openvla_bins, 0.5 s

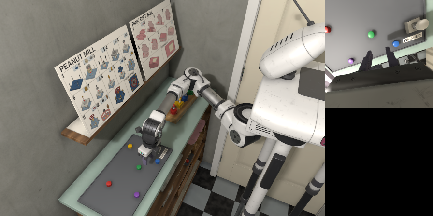R -66 240 1152, -10 72 69, 58 -52 63, 38. Base. Camera 1015, 1 -77 -64

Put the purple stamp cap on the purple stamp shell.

100 197 78 118 132 112 89 128 128 128
